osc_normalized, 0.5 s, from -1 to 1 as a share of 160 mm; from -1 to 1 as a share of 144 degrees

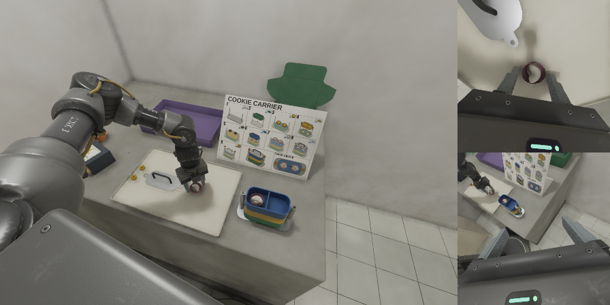R 433 -313 426, 45 55 -71, 77 -63 0, 110. L 474 352 33, 0 0 -100, 83 -55 0, 58. Base. Camera 123 34 711, 62 29 -73, 43 -90 0

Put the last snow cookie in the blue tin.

[0.000, 0.000, 0.000, 0.000, 0.000, 0.000, -1.00, -0.001, 0.002, -0.037, 0.001, -0.001, 0.000, 0.00, 0.000, 0.000, 0.000]
